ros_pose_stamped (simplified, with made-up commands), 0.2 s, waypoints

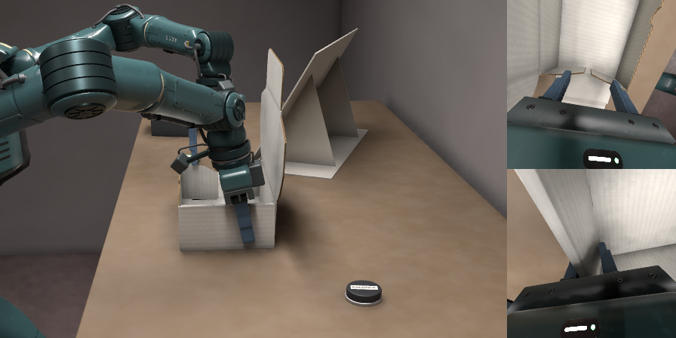R 532 -100 28, 19 0 -98, -3 100 0, 28. L 485 120 86, 1 -19 -98, -100 -1 -1, 73. Base. Camera 477 -1213 500, 6 95 -31, 100 -6 0
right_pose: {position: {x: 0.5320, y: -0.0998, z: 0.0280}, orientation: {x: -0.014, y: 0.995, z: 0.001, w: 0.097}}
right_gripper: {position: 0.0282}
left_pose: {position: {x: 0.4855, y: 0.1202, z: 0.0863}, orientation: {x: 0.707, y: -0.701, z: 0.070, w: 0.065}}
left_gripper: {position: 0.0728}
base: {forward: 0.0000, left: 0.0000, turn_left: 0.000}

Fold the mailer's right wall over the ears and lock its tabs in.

right_pose: {position: {x: 0.5337, y: -0.1078, z: 0.0241}, orientation: {x: -0.014, y: 0.996, z: -0.004, w: 0.093}}
right_gripper: {position: 0.0000}
left_pose: {position: {x: 0.4851, y: 0.1218, z: 0.0710}, orientation: {x: 0.707, y: -0.702, z: 0.063, w: 0.061}}
left_gripper: {position: 0.0737}
base: {forward: 0.0001, left: 0.0000, turn_left: 0.000}
